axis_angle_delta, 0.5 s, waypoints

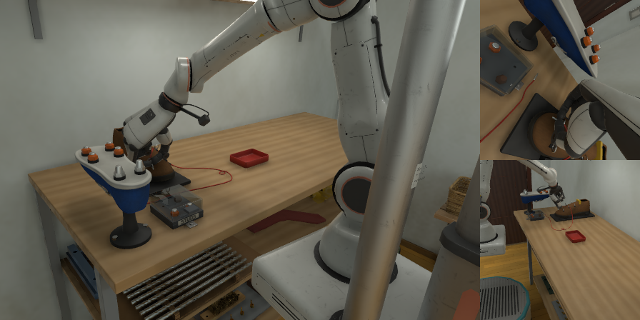R 604 240 67, 42 -19 -89, 5 98 -19, 0, tips 25 53 154, 27 74 156, 9 62 97, -14 58 86, -31 57 78. Base. Camera -251 546 445, 75 -55 -37, -58 -82 4

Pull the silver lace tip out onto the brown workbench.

position: -0.8 0.6 0.0; rotation: 0.12 0.47 -0.88 6.7; thumb: 0.0 0.2 0.0; index: 0.0 -0.2 -0.1; middle: 0.0 0.0 0.0; ring: 0.0 0.0 0.0; little: 0.1 0.0 0.1
base: 0.0 0.0 0.0
